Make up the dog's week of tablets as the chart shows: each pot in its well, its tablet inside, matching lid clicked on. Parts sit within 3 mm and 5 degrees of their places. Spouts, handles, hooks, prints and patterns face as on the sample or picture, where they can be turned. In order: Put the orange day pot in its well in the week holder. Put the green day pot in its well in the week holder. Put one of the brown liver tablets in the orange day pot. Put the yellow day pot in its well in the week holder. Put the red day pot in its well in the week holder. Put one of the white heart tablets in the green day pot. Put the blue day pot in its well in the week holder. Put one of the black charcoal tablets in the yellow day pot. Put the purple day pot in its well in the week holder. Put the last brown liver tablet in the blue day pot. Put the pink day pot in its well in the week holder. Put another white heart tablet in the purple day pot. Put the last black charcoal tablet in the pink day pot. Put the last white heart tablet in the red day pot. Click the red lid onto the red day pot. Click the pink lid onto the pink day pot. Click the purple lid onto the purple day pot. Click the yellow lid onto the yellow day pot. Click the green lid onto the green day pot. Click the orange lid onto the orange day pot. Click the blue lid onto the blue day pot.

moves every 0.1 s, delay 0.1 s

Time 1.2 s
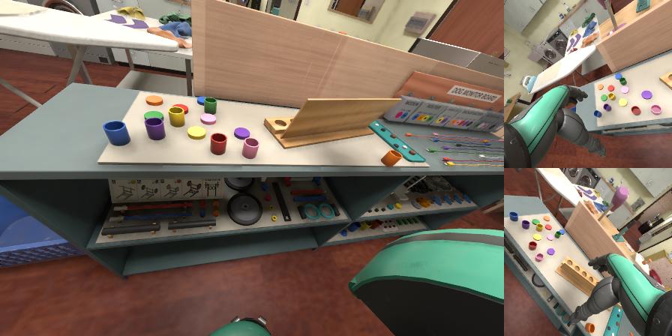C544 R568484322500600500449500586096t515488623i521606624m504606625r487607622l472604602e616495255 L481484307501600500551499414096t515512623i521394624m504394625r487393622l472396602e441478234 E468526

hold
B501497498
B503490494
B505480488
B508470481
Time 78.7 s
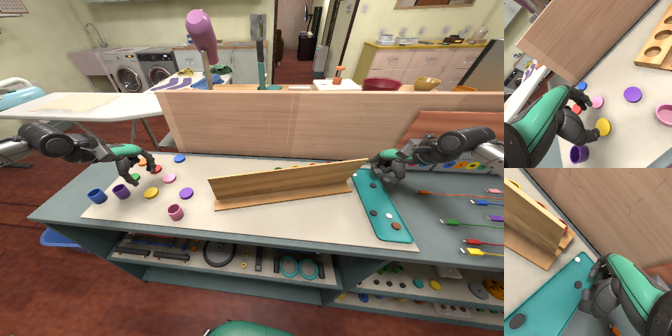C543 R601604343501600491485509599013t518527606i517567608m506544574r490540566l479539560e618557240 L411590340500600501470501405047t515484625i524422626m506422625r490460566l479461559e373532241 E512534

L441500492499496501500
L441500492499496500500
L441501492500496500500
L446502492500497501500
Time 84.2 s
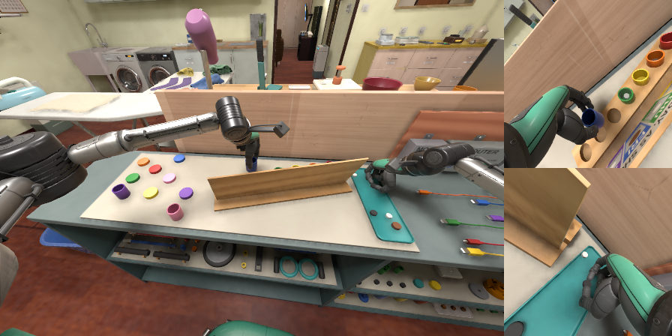C543 R601614343501600491486509599005t518532606i519560608m506545563r490542556l478541551e617561240 L500589351500600500479500402032t515477624i524431626m506430625r490457556l478458551e412544299 E512534

L513515501
L506507501
hold
hold
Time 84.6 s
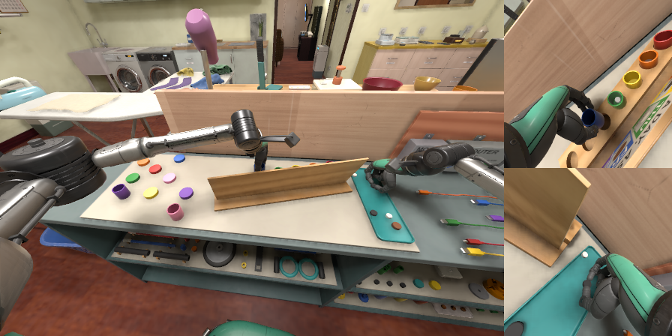C543 R601614343501600491486509599005t518532606i519560608m506545563r490542556l478541551e617561240 L505594352500600500479500402032t515477624i524431626m506430625r490457556l478458551e418547301 E512534

L499500499
hold
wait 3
L502501499501500503500
L504503498501500506500
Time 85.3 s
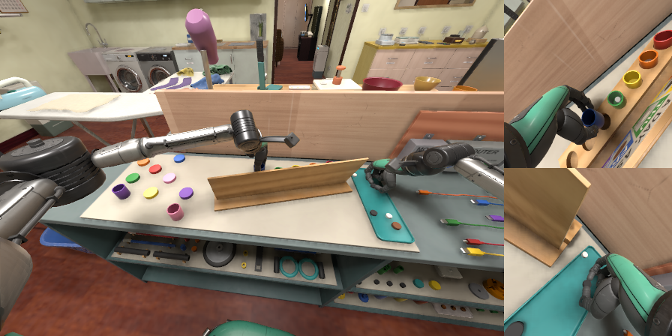C543 R601614343501600491486509599005t518532606i519560608m506545563r490542556l478541551e617561240 L505594352500600500479500402032t515477624i524431626m506430625r490457556l478458551e418547301 E512534

L507505497502500509500
L508505497502500510500
L507505497502500510500
L506505498502500508500
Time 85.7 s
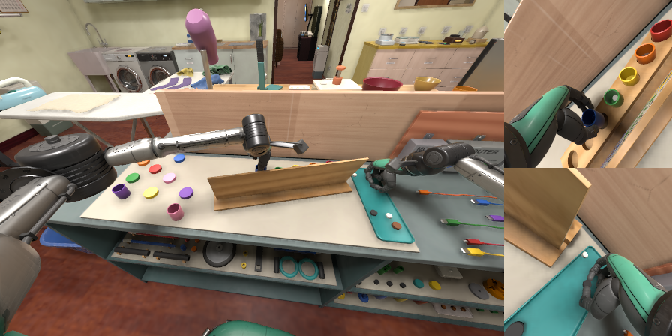C543 R601614343501600491486509599005t518532606i519560608m506545563r490542556l478541551e617561240 L507596351490599502479500402032t515477624i524431626m506430625r490457556l478458551e423547303 E512534

L503505498501500505500
L502505499
L502504499
L503504499500500499500
